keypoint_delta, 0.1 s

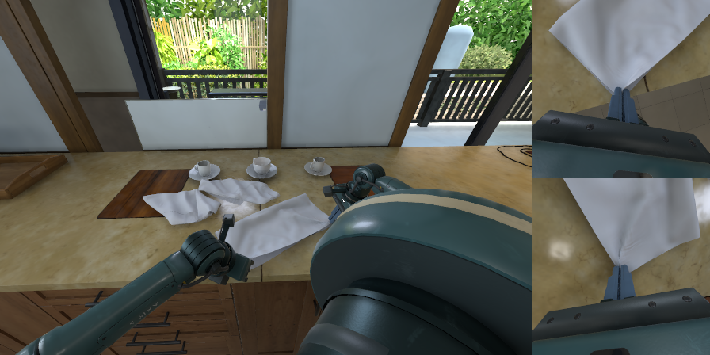R 227 497 495, -23 95 19, -28 -25 93, 2. L -71 495 317, 20 88 43, 91 -1 -41, 2. Head -47 34. Camera 527, 0 55 83, 100 0 0

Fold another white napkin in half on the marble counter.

R501505499500500503502502495 L501505499497500501505500498
